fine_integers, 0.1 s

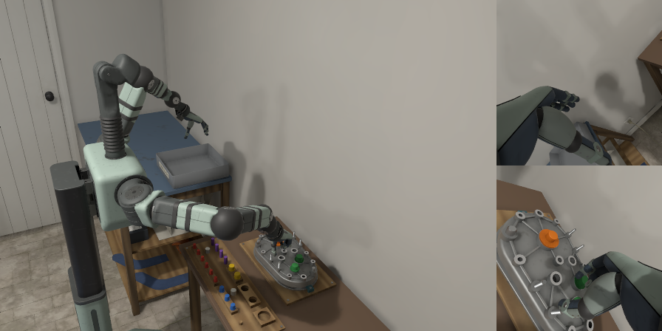R 545 -278 118, 1 0 -100, 96 28 1, 26, tips 12 13 104, 13 65 105, 5 37 61, -8 34 55. L 462 332 347, 0 0 -100, -100 0 0, 81, tips 13 10 103, 18 -89 104, 3 -89 105, -11 -90 102. Base. Camera -140 -1276 1108, 42 78 -47, 89 -46 3
54484,-27849,11776,18768,25141,111,2557,1243,1304,10445,1264,6539,10520,478,3702,6144,-848,3352,5490,46193,33201,34693,22204,-22208,-21,8060,1259,1026,10332,1776,-8898,10428,336,-8947,10526,-1057,-9014,10208,0,0,0

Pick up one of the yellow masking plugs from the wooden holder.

49208,-26482,11133,19263,24843,-8,2591,1251,1316,10447,1264,6531,10541,472,3719,6118,-849,3359,5560,46226,33190,34680,22200,-22202,-38,8060,1259,1026,10332,1776,-8897,10428,336,-8946,10526,-1057,-9014,10208,-7,-1,1
